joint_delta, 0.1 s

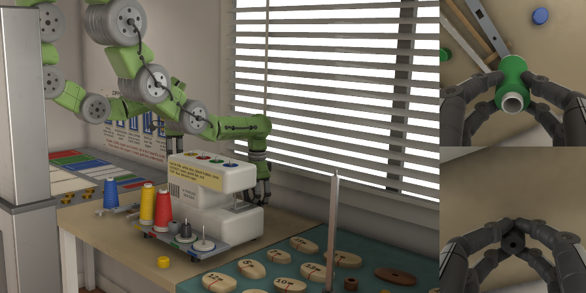R joints -1 28 14 41 149 100 76, 602 -186 53, 0 0 -100, 27 96 0, 0, tips 19 -7 145, 18 9 145, -18 8 145, -18 -8 145. L joints -7 -2 48 58 132 131 15, 523 143 151, -1 0 -100, 57 82 0, 17, tips 19 16 146, 18 -17 146, -18 -18 146, -18 18 146. Torso joints 839. Base. Camera -598 -1277 606, 67 71 -22, 73 -69 1

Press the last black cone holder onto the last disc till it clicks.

R521463555537465577456500t499508496i500489495m500488494r500512494 L500500500500499500500485t500485494i502521491m502523490r502478490 B500500500
